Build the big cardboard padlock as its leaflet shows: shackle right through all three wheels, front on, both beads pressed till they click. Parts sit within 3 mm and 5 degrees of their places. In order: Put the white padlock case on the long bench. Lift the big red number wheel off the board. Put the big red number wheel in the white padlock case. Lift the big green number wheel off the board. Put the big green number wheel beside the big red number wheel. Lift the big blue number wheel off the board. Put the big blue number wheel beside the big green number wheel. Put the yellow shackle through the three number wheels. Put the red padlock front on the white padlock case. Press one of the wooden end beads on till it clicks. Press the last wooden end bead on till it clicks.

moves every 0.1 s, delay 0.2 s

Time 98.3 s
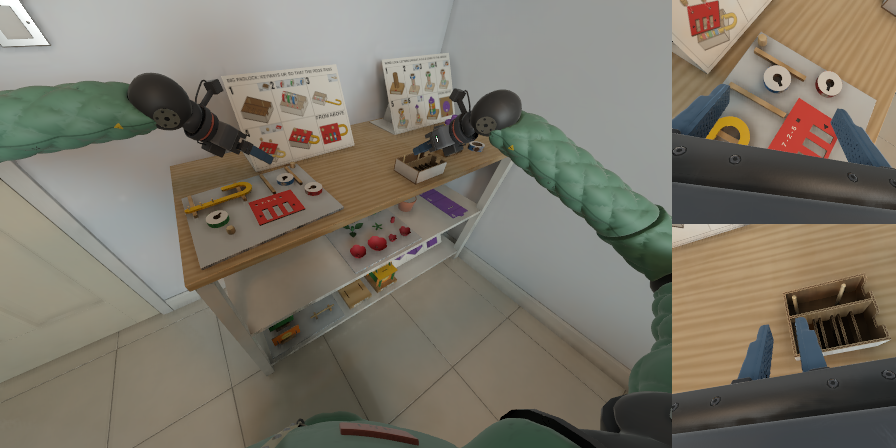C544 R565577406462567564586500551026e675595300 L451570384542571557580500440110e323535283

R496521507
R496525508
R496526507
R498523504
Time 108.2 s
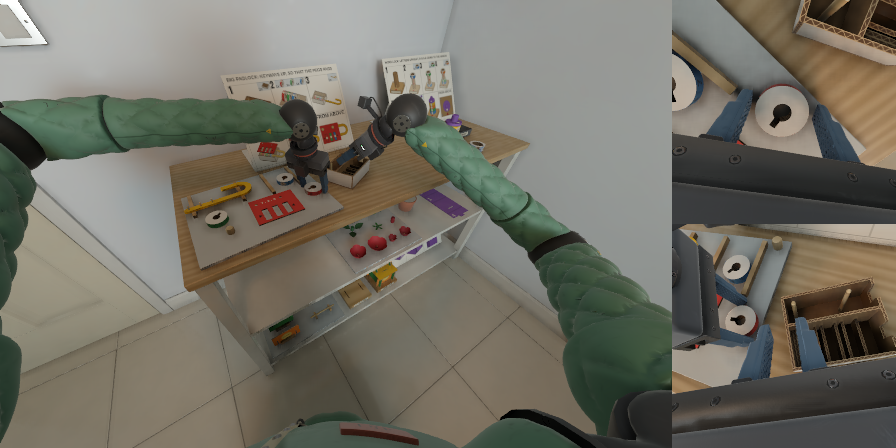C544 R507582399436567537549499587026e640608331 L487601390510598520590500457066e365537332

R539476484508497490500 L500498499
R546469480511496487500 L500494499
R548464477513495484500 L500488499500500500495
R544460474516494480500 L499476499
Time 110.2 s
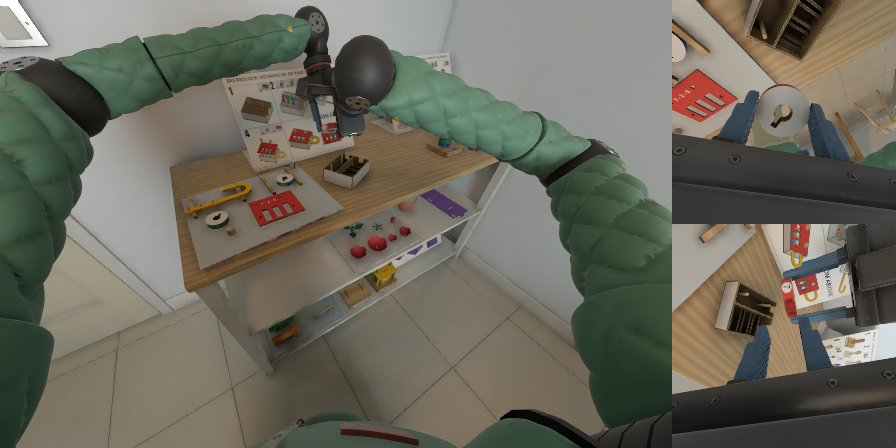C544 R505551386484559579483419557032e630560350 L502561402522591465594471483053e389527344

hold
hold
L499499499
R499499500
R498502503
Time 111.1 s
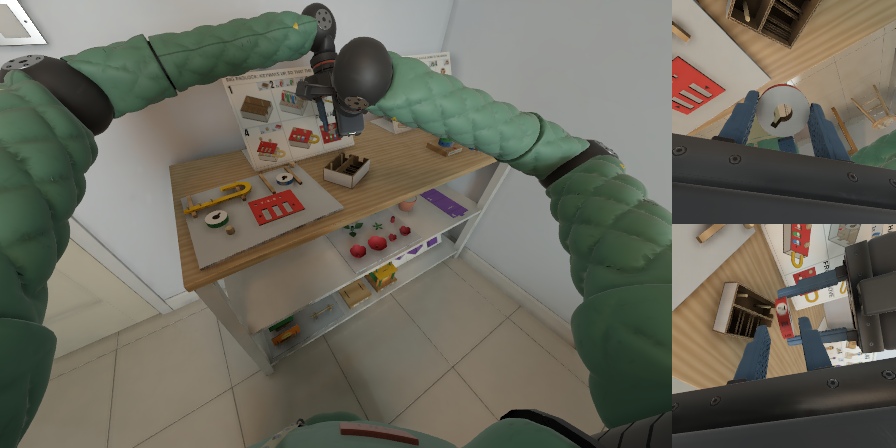C544 R504552389484559579483419557032e630561350 L505559398523590463594470484053e391527344

R497507511
R498503505
hold
hold
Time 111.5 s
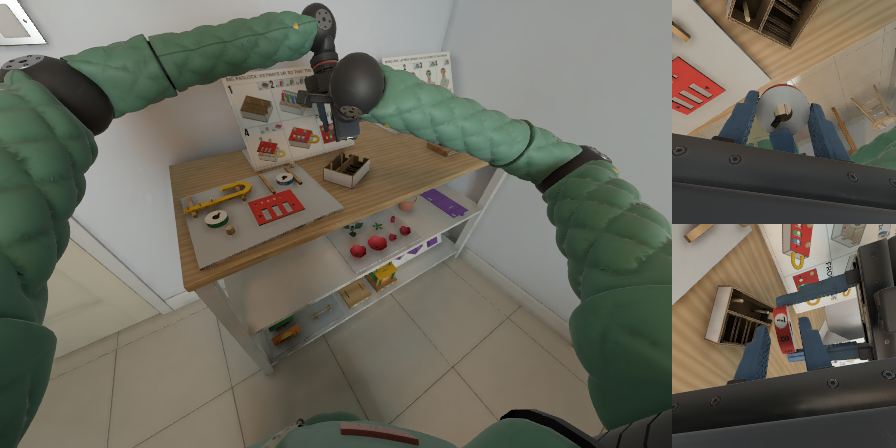C544 R503557395484559579484419556032e630564350 L505559398523590463594470484053e391527344

hold
hold
R499498499500500500468
hold
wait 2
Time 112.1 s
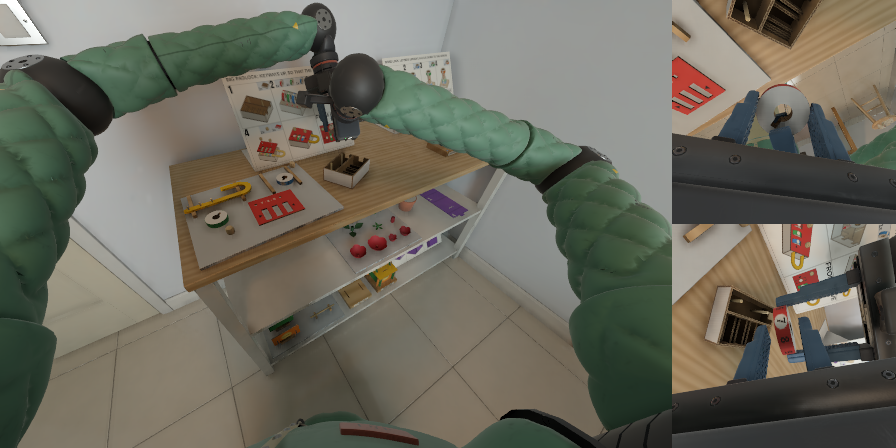C544 R503557395484559579484419556030e630565350 L505559398523590463594470484053e391527344

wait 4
L499498499500500500513
hold
hold
hold
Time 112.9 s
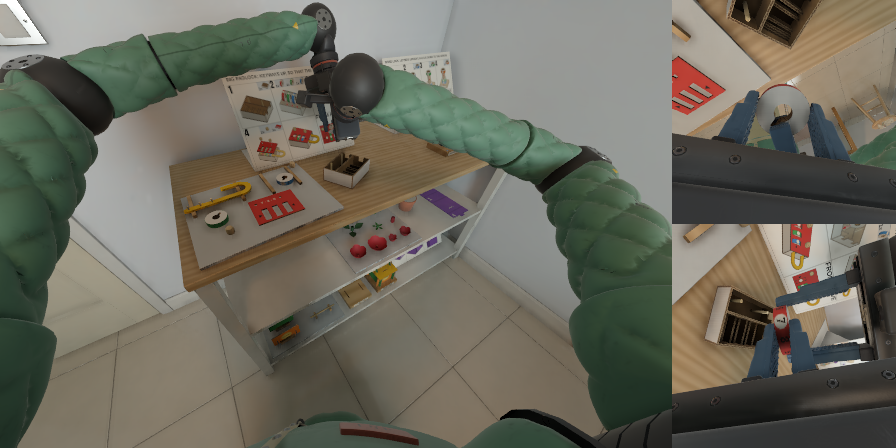C544 R503557395484559579484419556013e630565350 L505559398523590463594470484059e391527344

L498495500
L497488503
R499497496 L494479508
R500494492 L491471515
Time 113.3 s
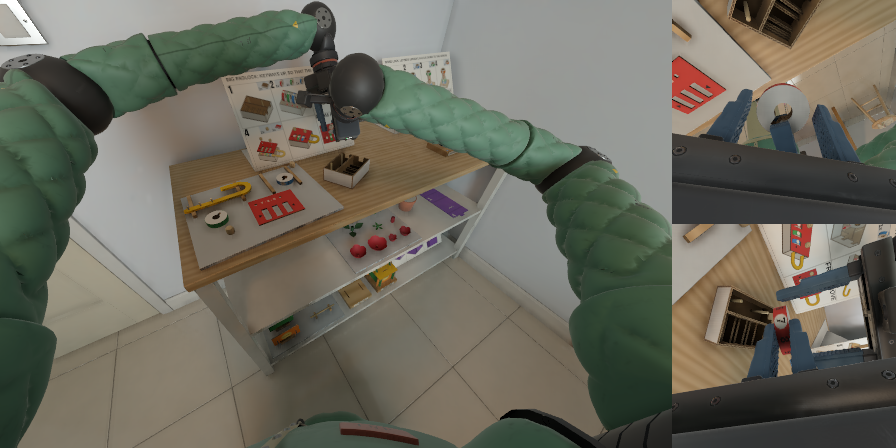C544 R503557395484559579484419556013e630565350 L505558399523590463594470484066e391527344

R501490488 L482470520502498501500
R502489486 L469475523506494504500
R503489482 L455488516510489507500
R503492478 L446505500513485509500e459490478
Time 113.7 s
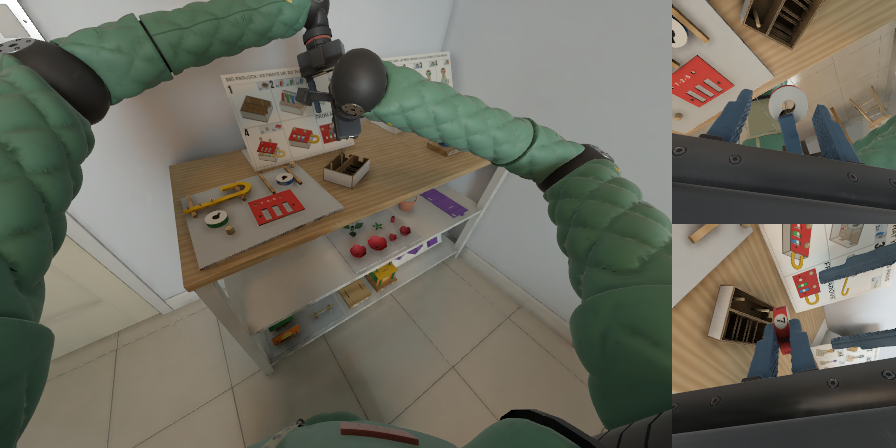C544 R504554392484558580484419556013e630563350 L499548406522591465595471485066e393522344

R505496478497501503500 L443516488516482511500e448491470
R508501482491503510500 L443519482517481512500e448492466
R510507493486505517500 L446519478518481512500
R510513509483506522500 L448519474518481513500
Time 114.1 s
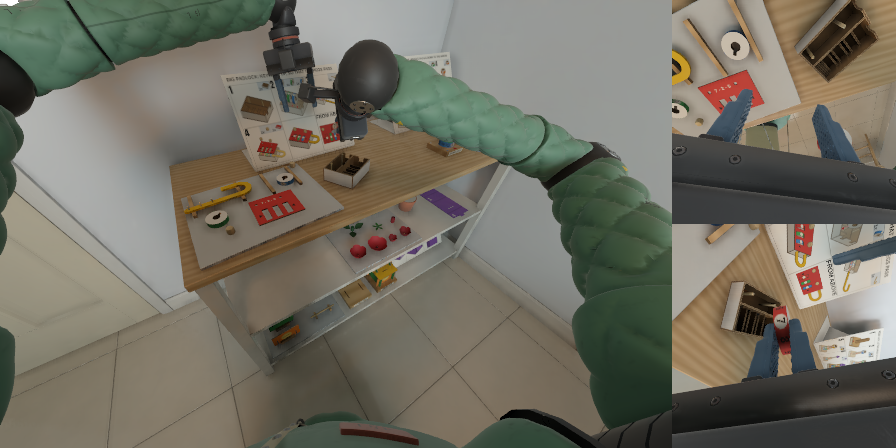C544 R506553384483560578487420559013e632562349 L477551406514598489599486504066e377516333

R508516519481506524500 L450520470518480513500
R507517521481506524500 L454519466517480513500
R506516521481507524500 L457518462517480513500
R506515521481507524500 L460517458517480513500e475497472
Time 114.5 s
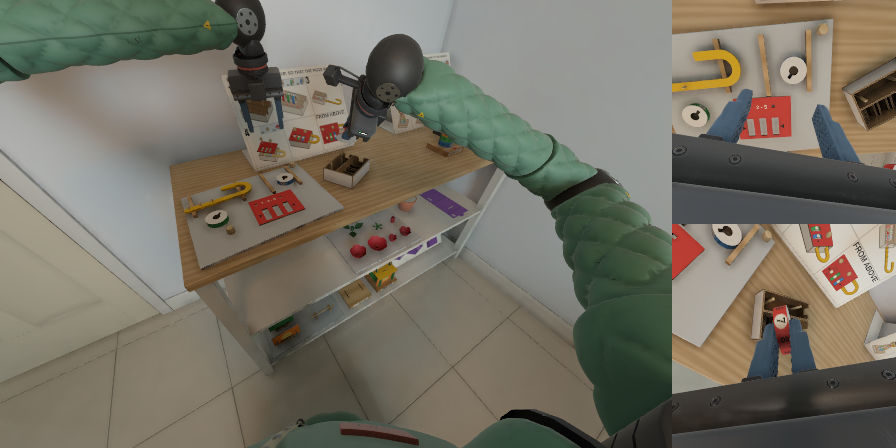C544 R510558388467571562516439578013e638574344 L455560395495598517595500531066e355512317

R506515522481507524500 L463517454517480513500e479497475
R506515522481507524500 L468516451517480513500e486498482
R505519520483506522500 L472517449516481512500e491500488
R505525517486505519500 L475516447516481512500e495501494
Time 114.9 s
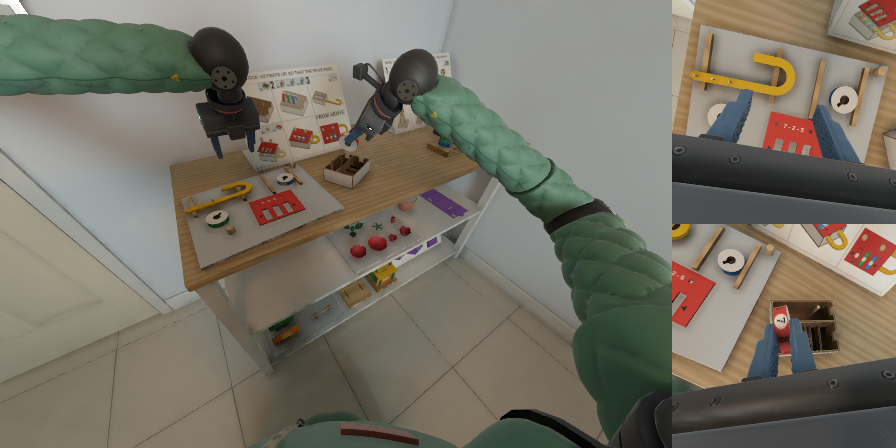C544 R512565398448572546540473588013e642588338 L438568377470588536582504558066e343510303

R503527511491503512500 L480519454513484510500e503496500
R501524504 L485526467509488508500e506490504
R500515500500501501500 L489527483505493505500e507497508
R500506499 L493522494e504506509
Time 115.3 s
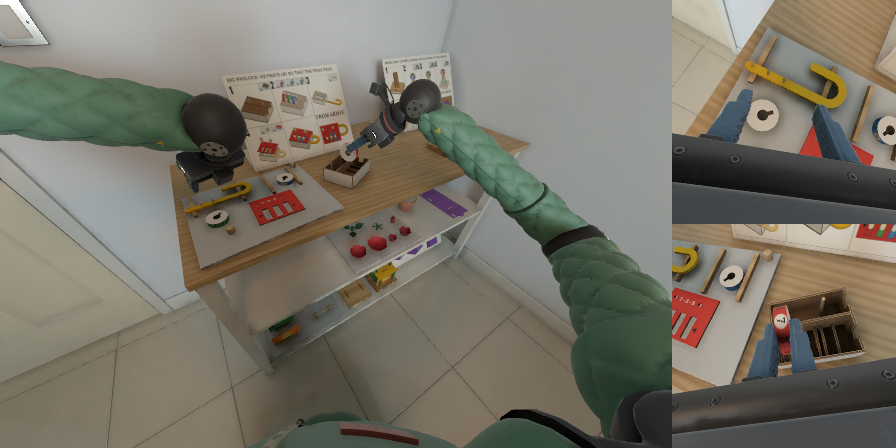C544 R514576404434566537549500587013e645602331 L429576357448573544565500576066e339509297

R500501499 L496515499
hold
hold
L501498499
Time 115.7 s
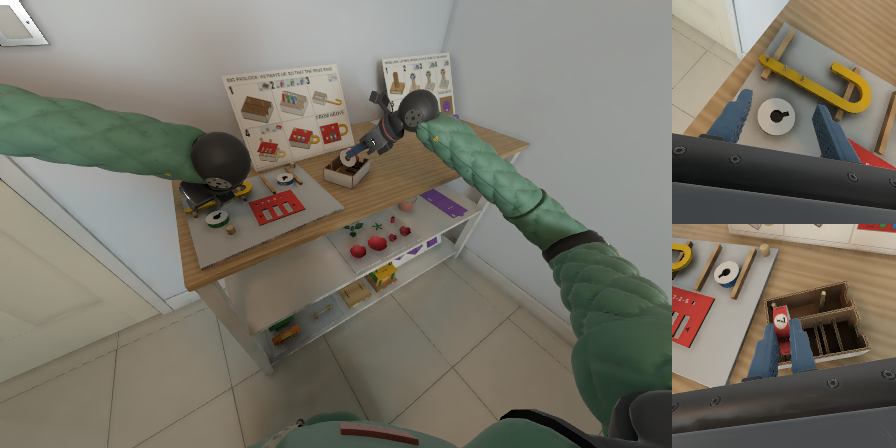C544 R514580404434565537549500587013e645604329 L426585355444570544561500579066e341509299

hold
hold
hold
R501498499 L501499500
hold
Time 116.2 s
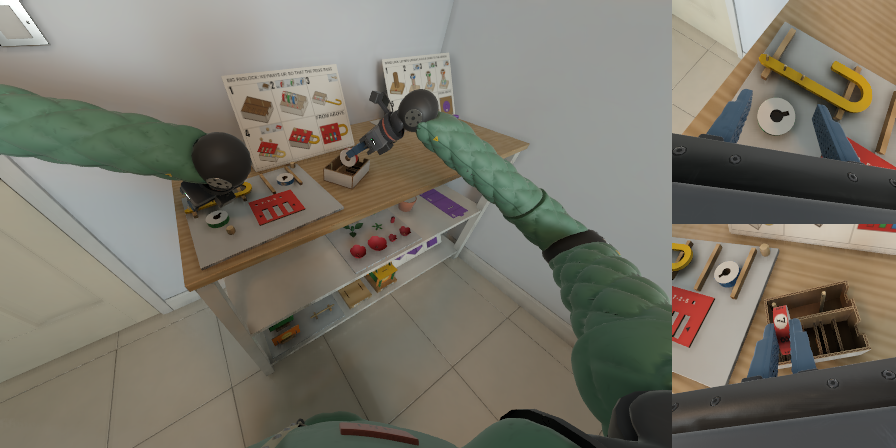C544 R514579404434565537549500587013e645604329 L426585355444570544561500579066e341510299

hold
R500499499
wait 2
R500501499 L499501499
R500503499 L499503499
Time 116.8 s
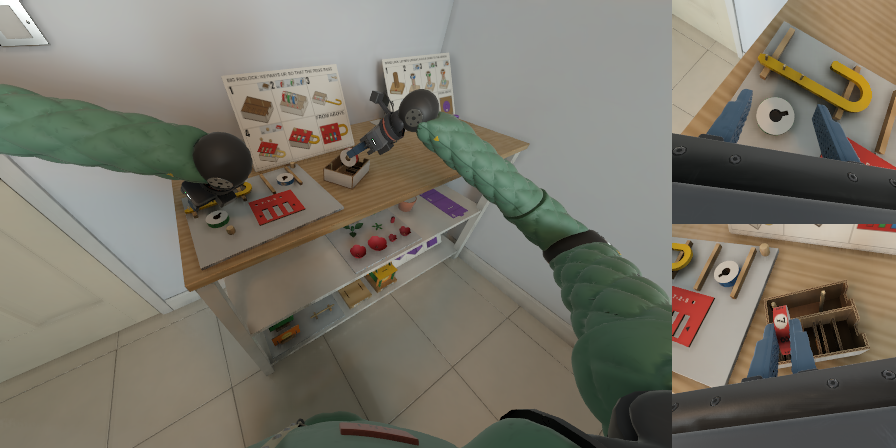C544 R514579404434565537549500587013e646604329 L426585355444570544561500579066e341510300

R500504499 L498504499
R500504499 L499504500
R500504499 L499505500
R500504499 L499504500
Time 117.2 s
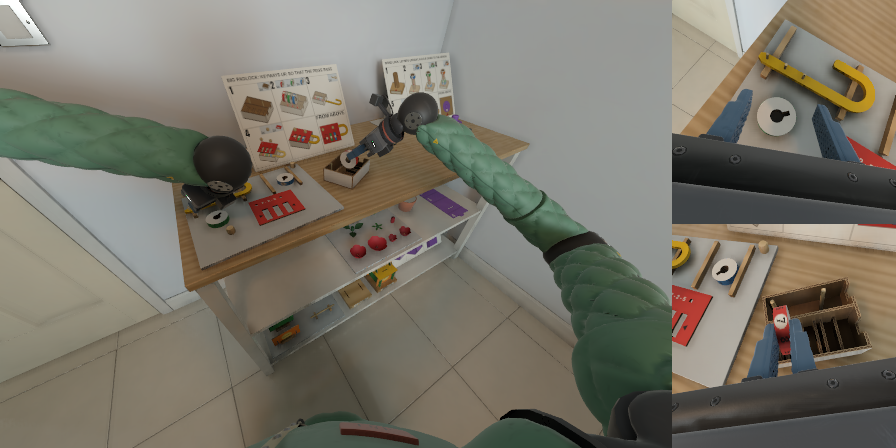C544 R514581404434565537549500587013e646605328 L426587355444570544561500579066e341511300

R500504499500500501500 L498504500
R500504498 L498504499
R500504498 L499505499
R500504499 L499505499
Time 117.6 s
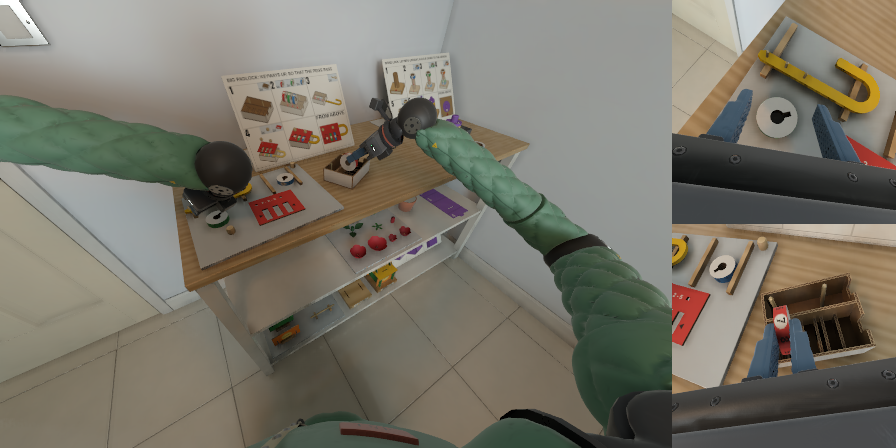C544 R514584404434565537549500587013e646606327 L425589356444570544561500579066e340512300

R500505500 L499505500
R500504499 L499504500
R500504499 L499504500
R500504499 L499504499
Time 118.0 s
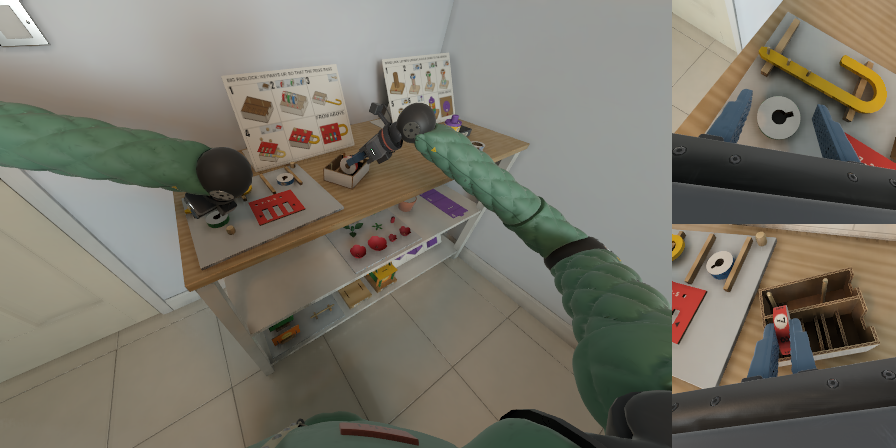C544 R514586404434565537549500587013e647607326 L424592356444570544561500579066e340514300

R500504499 L500505499e503502505
R500504499 L500505499
R500505499 L500504499
R500505499 L500505499
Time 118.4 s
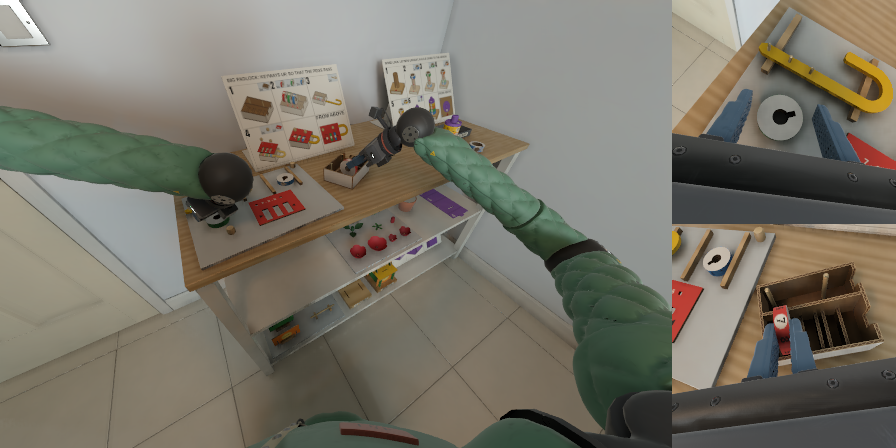C544 R514589404434565537549500587013e647609326 L424595356444570544561500579066e340515301

R500504498 L500505499
R500503498501500501500 L500505499
R500504498 L500504499
R501504499 L500504499
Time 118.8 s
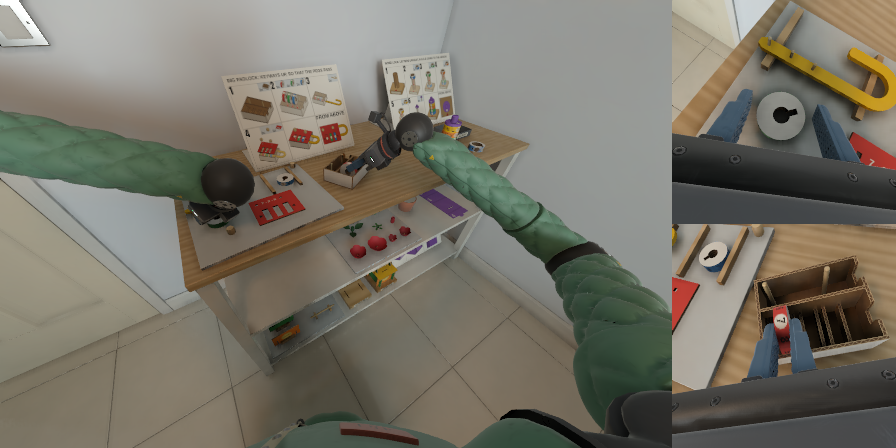C544 R514591404433565537549500587013e647610325 L424597356444570544561500579066e340516302

R501504499 L500504499
R500504499 L500505499
R500503499 L500504499
R500501499
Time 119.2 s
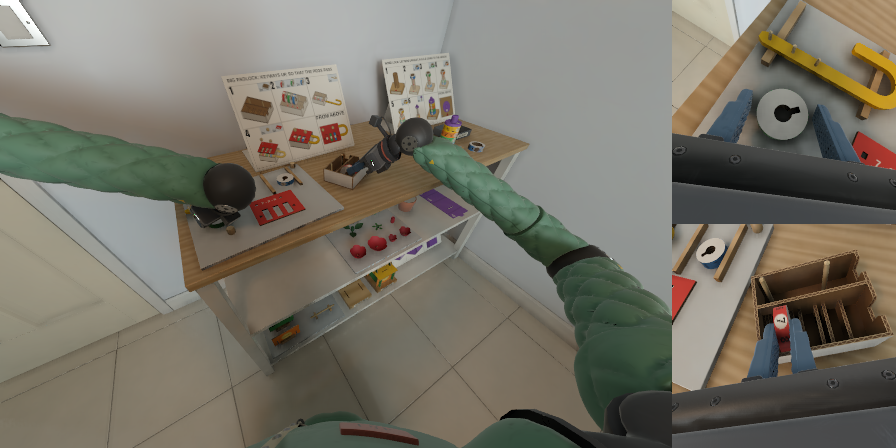C544 R514593404433564538549500587013e648611323 L424599356444570544561500579066e340517303

hold
hold
R500499499500500500510 L500498499500500500483
R500499499500500500507
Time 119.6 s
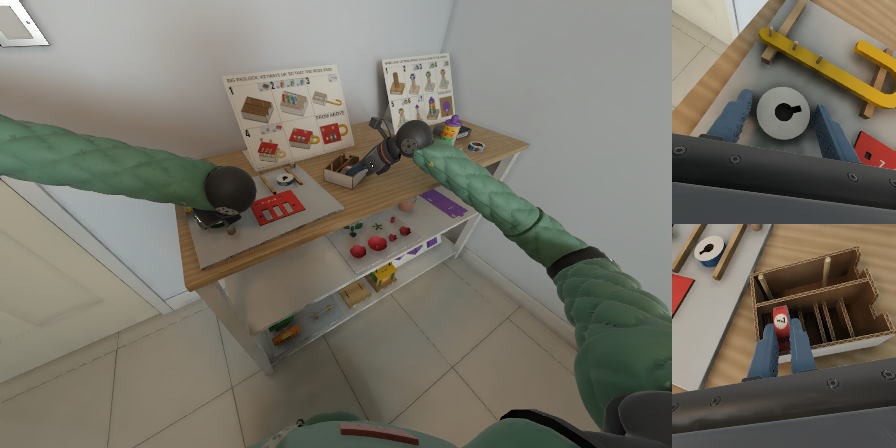C544 R514594404433564538549500587013e648612323 L424601356444570544561500579066e340518303

hold
hold
R500497499
R501492498 L500499499500500500495
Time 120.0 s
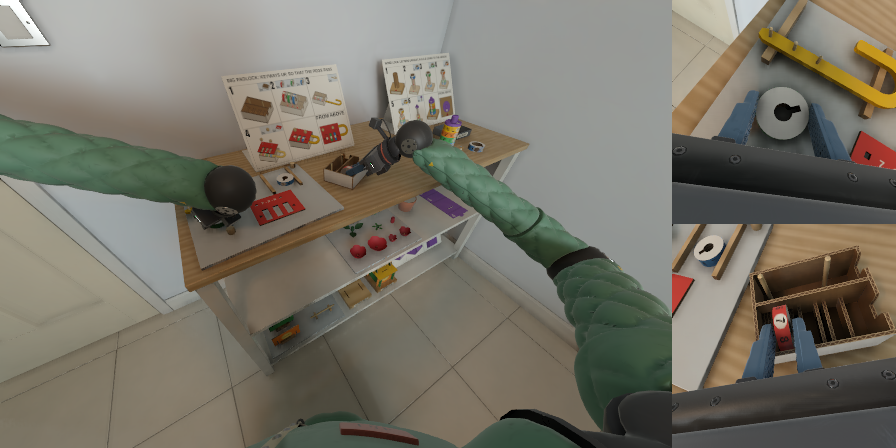C544 R514594404433564538549500587020e648612322 L424600356444570544561500579053e340518303

R502485498 L500498499
R503475497 L500494499
R503467493502498501500 L500487499e502492498
R496460482509494503500 L500475499
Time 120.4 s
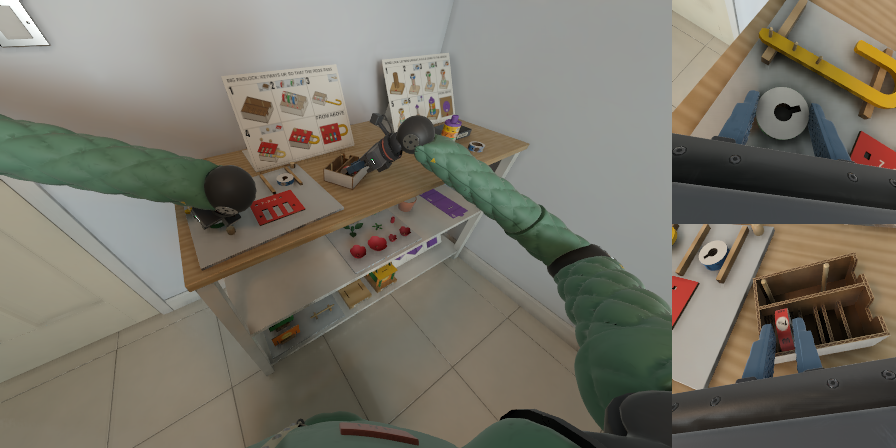C544 R515591403433564538549500587020e648611323 L424600356444570544561500579053e340518303

R489457471516490505500 L501464501500501499500
R482453462522486507500 L503455507498506497500
R478454458525484508500 L505452514497512495500e488486475
R475453454526483509500 L508452522495520491500e483491469
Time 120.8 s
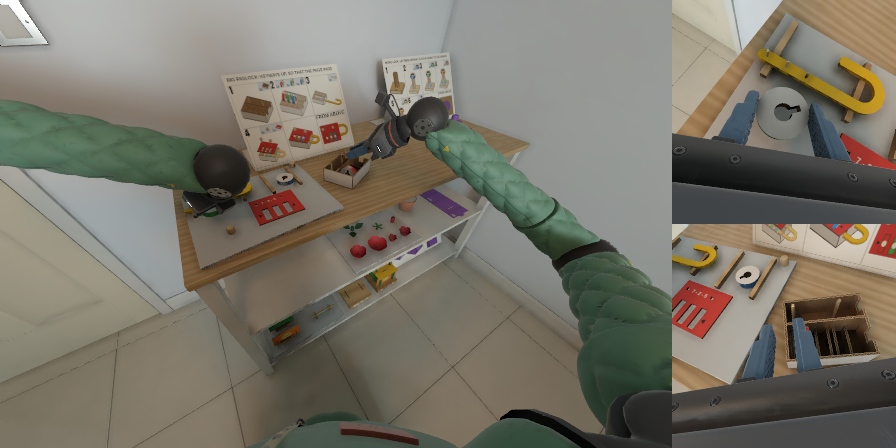C544 R512574395426554540541488591020e650607324 L424589356445571544563500578053e339513299

R475454454526483509500 L511457526493525489500e482500471
R475453454526482509500 L513461527493527487500e483507475
R472458458524483509500 L515465526493528487500e486509481
R465470473518488507500 L517467523493528487500
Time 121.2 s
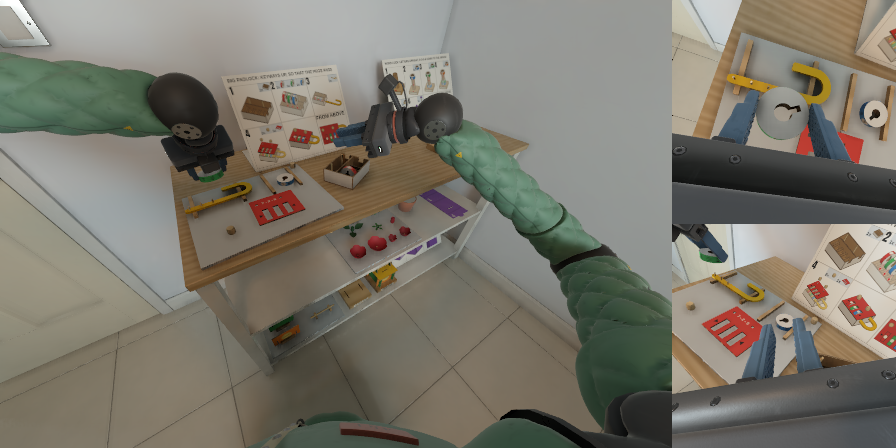C544 R502554376411529536522457588020e649609323 L428570366469581550583497556053e333509287

R460484488511492505500 L518470520493528487500
R467495499505496502500 L519474517493528487500
R478500502502499501500 L521476513492528487500
R490500501 L523478510492528487500
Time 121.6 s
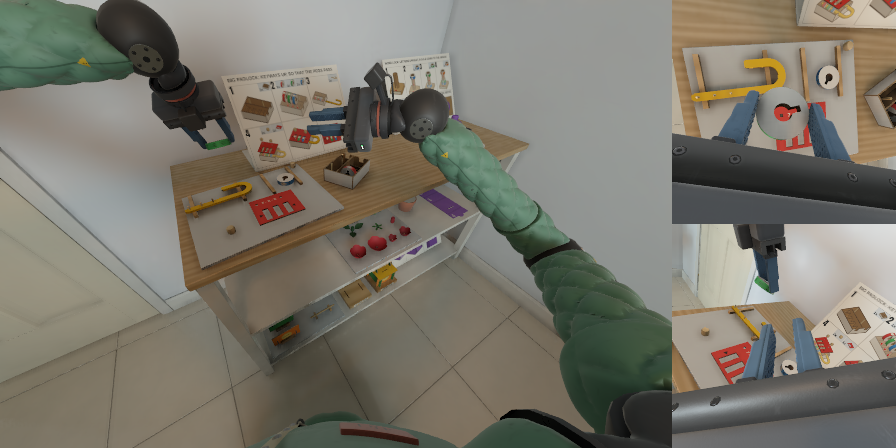C544 R488544367405514526513439579020e639612331 L435557376505589546597484520053e328512280

L524482507493528487500e505510516
L525484505492528486500
L525486502492528487500
L525490499492527487500
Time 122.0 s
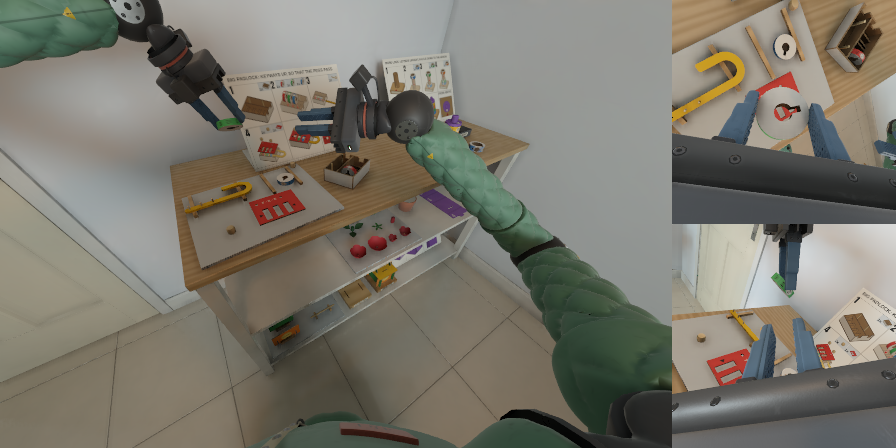C544 R483545367404514526513439578020e633614334 L445548380537589527593466483053e329516284

L526492496492527487500
L527495494493528487500
L528497492493528487500
L528500489492527488500e523521538
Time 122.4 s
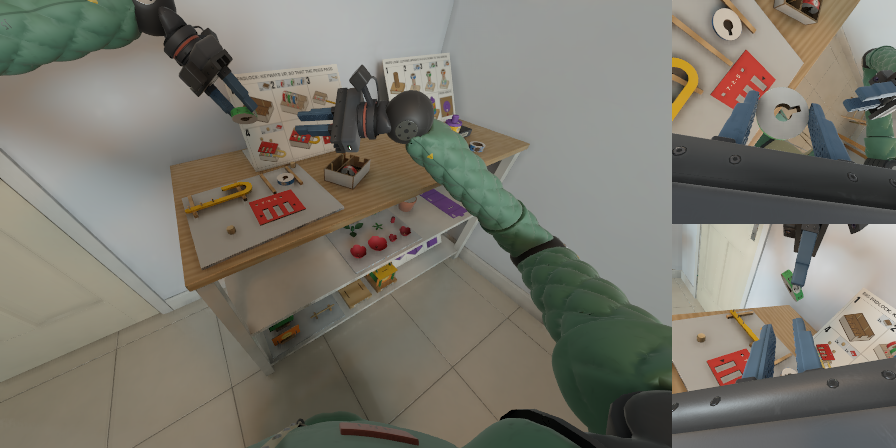C544 R483545367405514526513439578020e633614334 L454545380557582501575449458053e333523294

L528503487492527488500e525521538
L526504487493525489500e525520535
L522504488494521490500
L516503490496515493500
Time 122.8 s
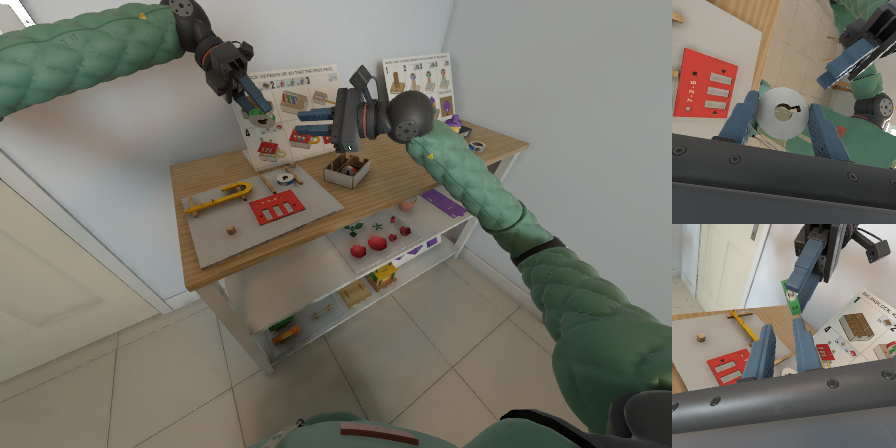C544 R483545367404514526513439578020e633614334 L466546375564567463538430439053e340531307

L511502492497510495500
L506500496498505498500
hold
hold
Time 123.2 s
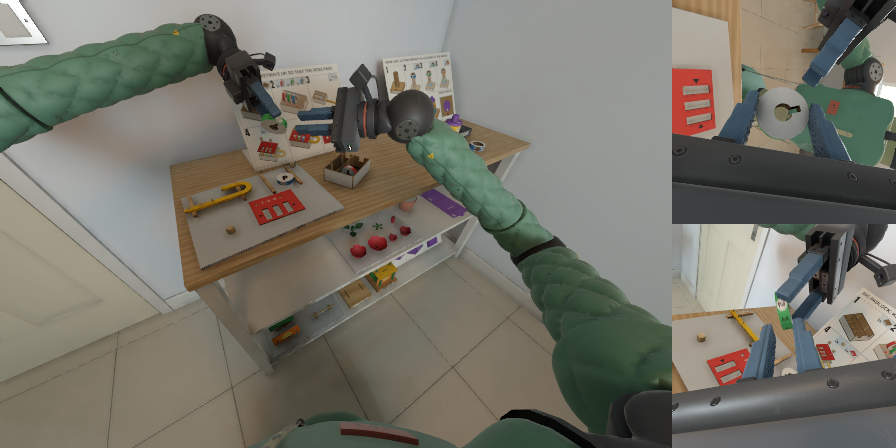C544 R483544367404513526513439578020e633613334 L472547372561559447519424438053e347536316

R499499499500500500512
R494500501
R488501503
R483501504
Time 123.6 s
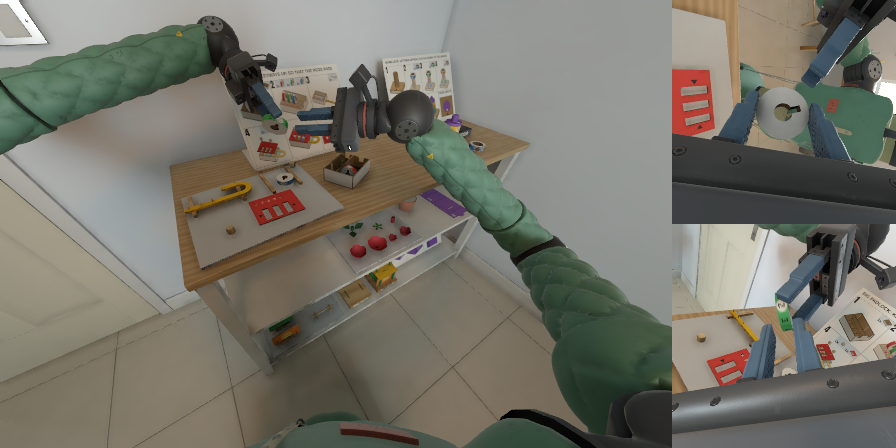C544 R483544367404513526513439578021e633613334 L473547372561559446519424438053e348537317

R480501504
R481501504
R485501503
R493500501
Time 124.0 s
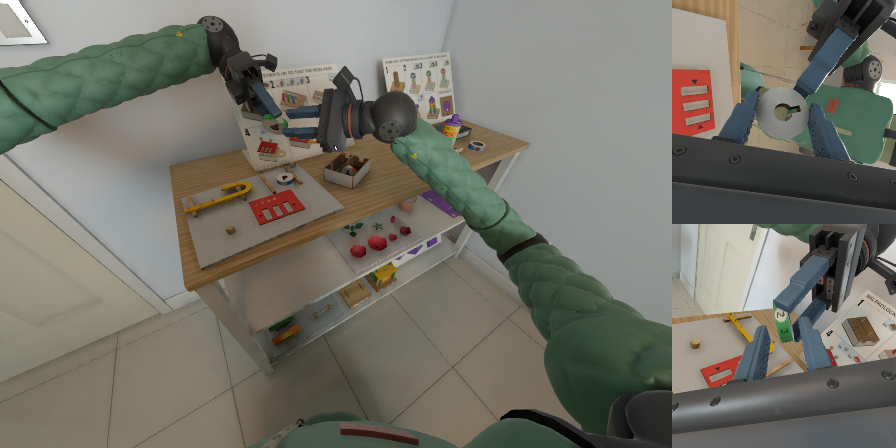C544 R476546369404513526513439578032e626615337 L473547372561559446519424438053e348537317

hold
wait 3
R500499499500500500468
hold
hold
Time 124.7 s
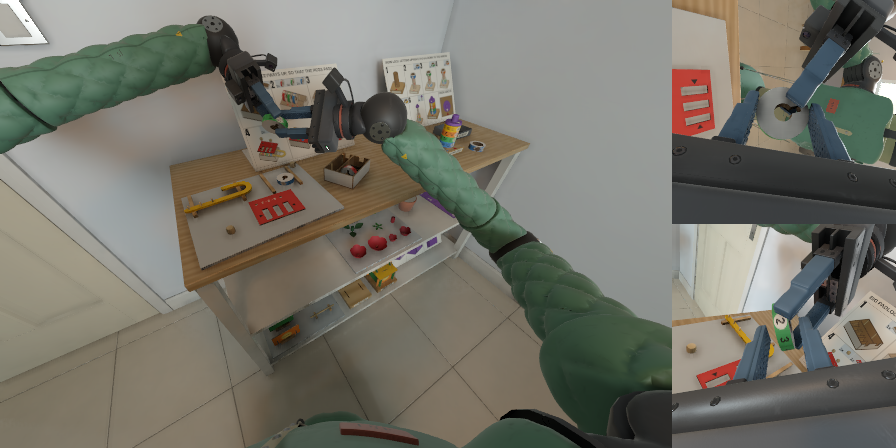C544 R473546370404514526513439578032e622615339 L473547372561559446519424438053e348537317

hold
R501498498
hold
hold
hold
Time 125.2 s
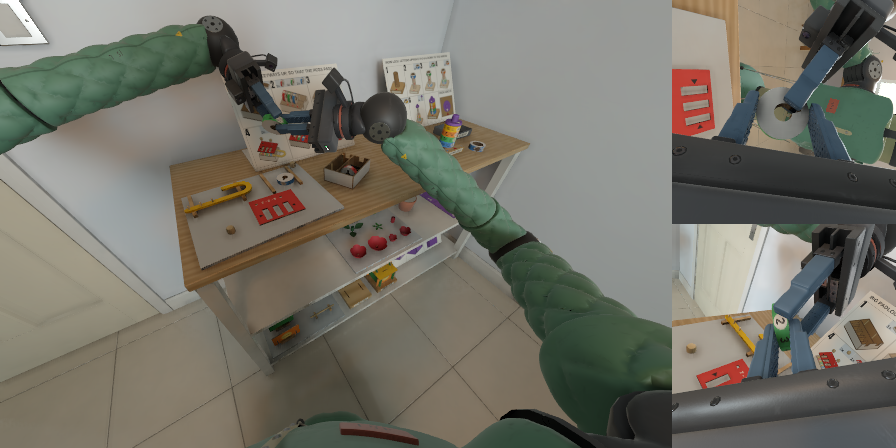C544 R473546370405514526513439578013e622615339 L473547372561559446519424438053e348537317

hold
R501498499500500500500 L501499499501500500513
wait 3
L499497500
L495493504
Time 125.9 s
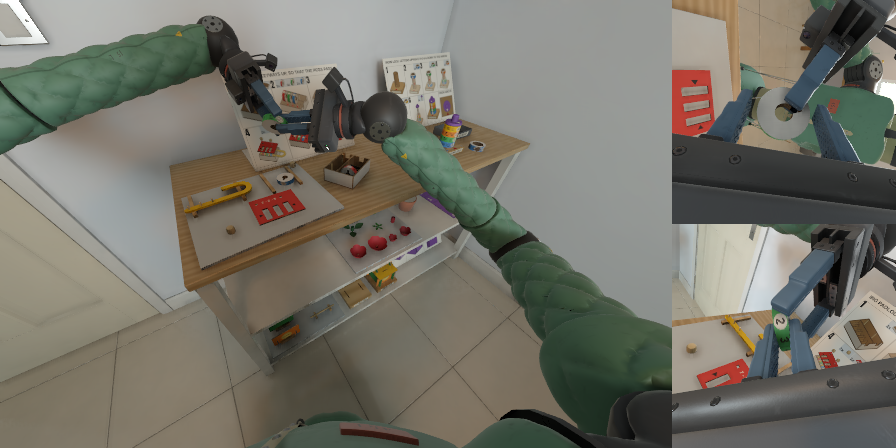C544 R473546370405514526513439578013e622615339 L473547372561559446518424438066e348537317

R501499498 L490490510500499501500
R507498497 L486496518504497507500
R515497495 L485507526509495514500e509482505
R527497491499500500500 L490522529513493520500
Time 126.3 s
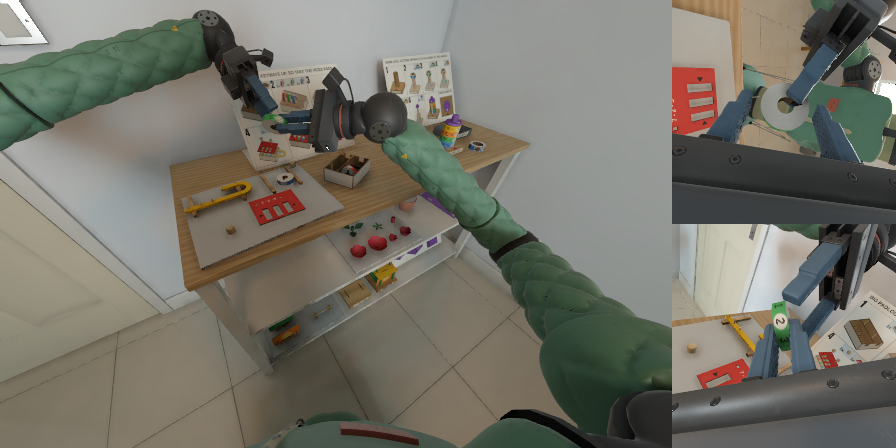C544 R473546370405514526513439578013e622615339 L469545375560560447520425437066e348536317

R538500492497502499500 L495534529515492525500
R542510510490507494500 L497540529517491527500
R540520530481512489500 L497539529518491527500
R537526543476516487500 L495540529518490527500e523477513
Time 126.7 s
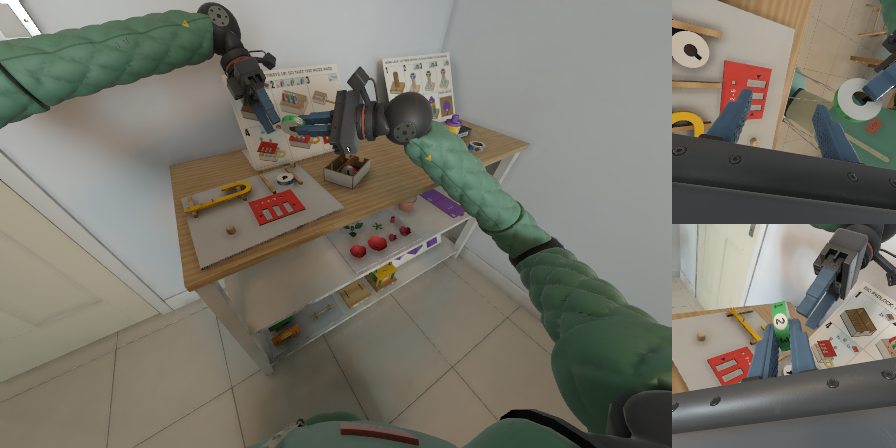C544 R485546368405516528514442580013e632614334 L465556388543584466547447429066e351528318

R534527546475517486500 L494541528517491526500
R533527546475517485500 L495541523515493522500
R533527546475517485500 L496541518512494517500
R533526544476518485500 L497534509507496509500
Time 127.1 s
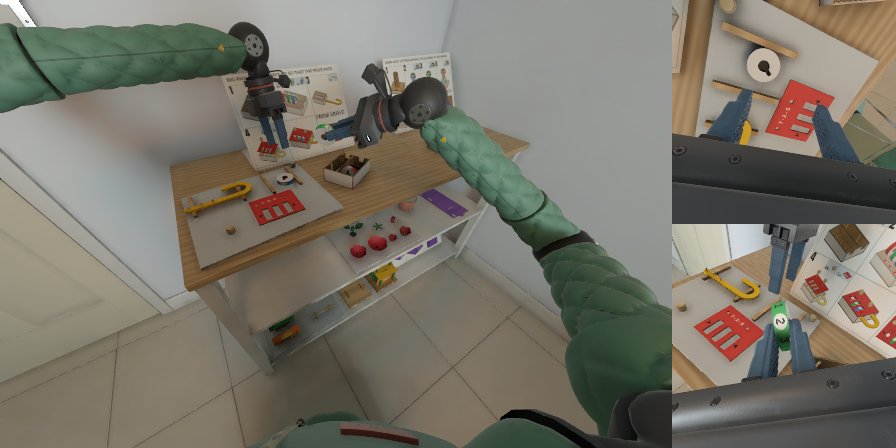C544 R500558386418544537525468592013e642606331 L463573400511599492569486429066e358519322

R531527541477517486500 L499523501
R526530533480514488500 L499511498
R519533524485510491500
R510530512493505495500 L500499499
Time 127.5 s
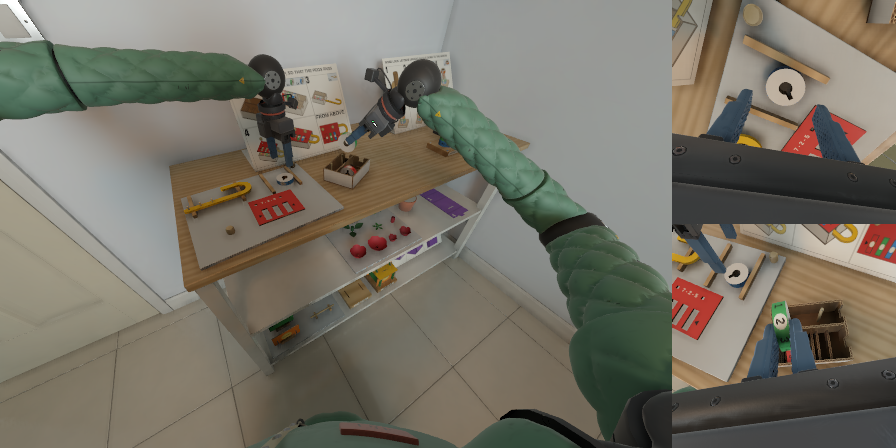C544 R514570405439572534543494590013e642596335 L462587403500600500573500431066e362520325

R503522503498502498500
R500511499
hold
hold
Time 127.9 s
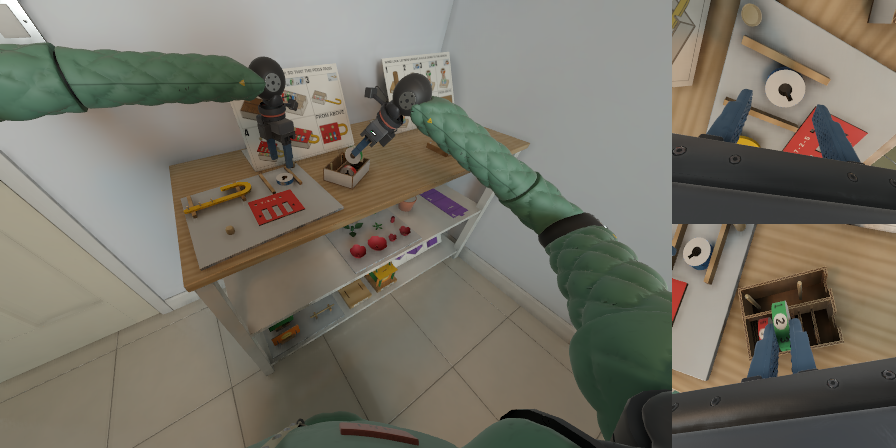C544 R518582410446579530549500587013e642597335 L462587403500600500573500431066e362520325

hold
hold
R499498499
hold
R498498499
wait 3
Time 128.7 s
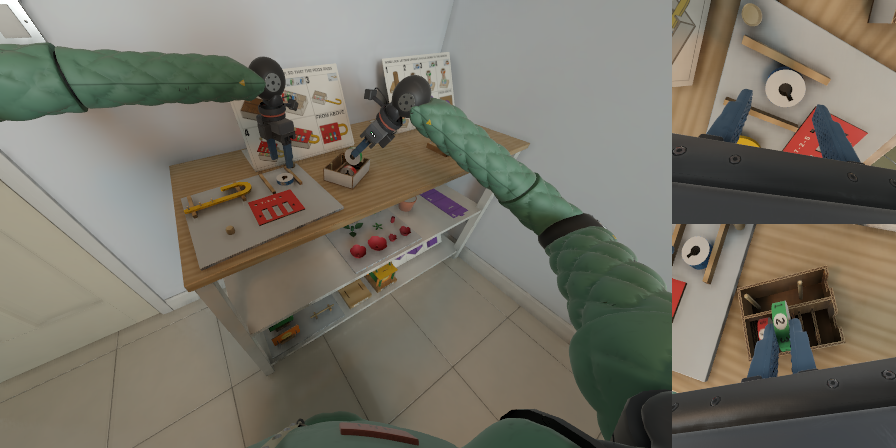C544 R518582410446579530549500587013e642597335 L462587403500600500573500431066e362520325

R500499499 L500500499
R500501498 L500502498
R500503498 L499504498
R500503499 L499504498
R500503499501499501500 L500504498
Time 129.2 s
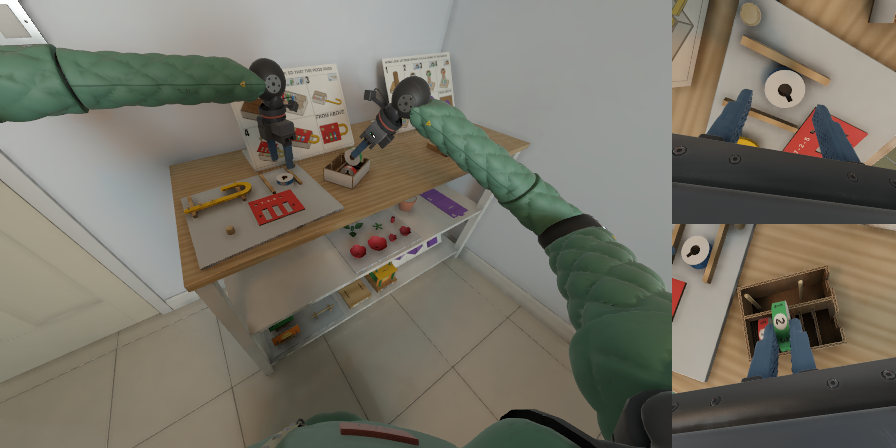C544 R518583410446579530549500587013e642597334 L462588403500600500573500431066e362520325

R500503499 L500505498
R500503499 L500505499e505503505
R499503499 L499505499
R499504499 L500504498
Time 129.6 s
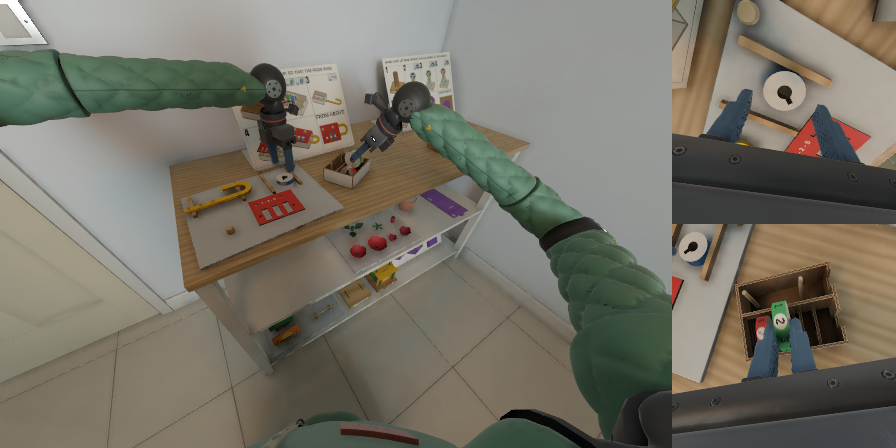C544 R518585410445578530548500587013e643599333 L462590403500600500573500431066e362521325

R499504499 L500504498
R500503499 L500504498
R500503499 L499504498
R499503499 L499504498
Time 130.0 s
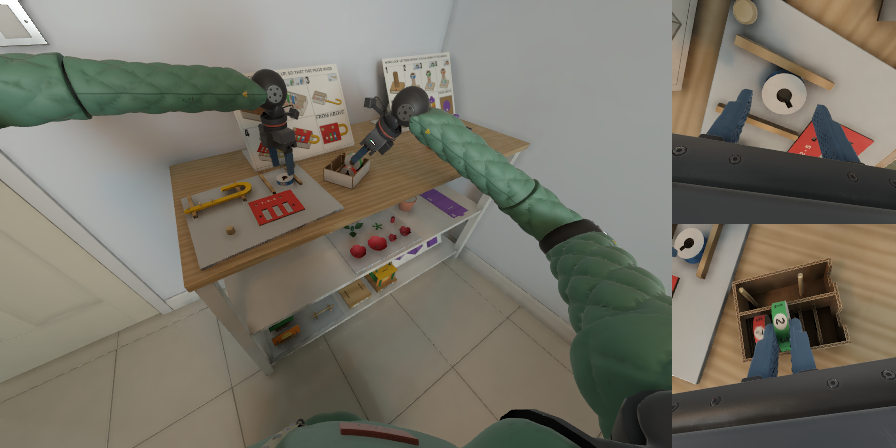C544 R518588410445578530548500587013e643600333 L462593402500600500573500431066e362522326

R499503499 L500504499
R500503498 L500505499
R500504498 L500504499
R500504499 L499504499
